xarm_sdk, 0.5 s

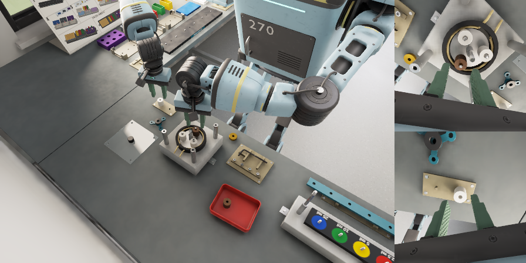R 398 -303 62, 0 0 -100, 41 -91 0, 36. L 464 -69 119, -1 0 -100, 41 -91 -1, 36. Base. Camera 872 272 781, -46 -38 -80, -60 80 -3
right.set_servo_cartesian([397.7, -302.7, 62.4, 179.8, 0.1, 24.2])
right.set_gripper_position(276)
left.set_servo_cartesian([464.0, -69.0, 118.6, -179.7, 0.3, 24.2])
left.set_gripper_position(276)
base.move(0.0, 0.0, 0.0)

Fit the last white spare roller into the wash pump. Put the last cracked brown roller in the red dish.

right.set_servo_cartesian([398.2, -302.5, 32.7, 179.8, 0.0, 24.2])
left.set_servo_cartesian([464.3, -69.2, 84.0, -179.8, 0.3, 24.1])
base.move(0.2, 0.1, 0.0)
